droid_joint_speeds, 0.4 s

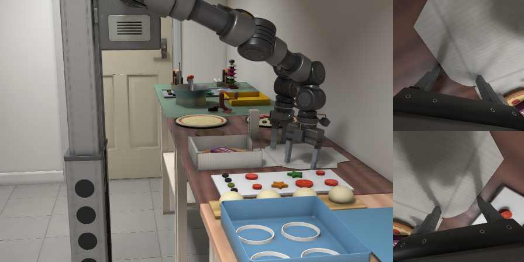R joints 68 -8 -121 26 -63 17 89, 570 -111 16, -12 -1 -99, 68 -73 -7, 86. L joints 70 0 -119 44 -60 11 104, 554 126 17, -12 -1 -99, -58 -81 7, 86. Torso joints 933. Base. Camera 111 -1696 539, 8 97 -25, 100 -8 0

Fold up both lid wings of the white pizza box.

[0.04, 0.50, 0.52, 1.16, 0.18, -1.07, 0.36, 0.23, 0.04, 0.27, 0.14, 0.76, 0.20, -0.75, 0.34, 0.23, -0.001, 0.000, 0.000, 0.000]
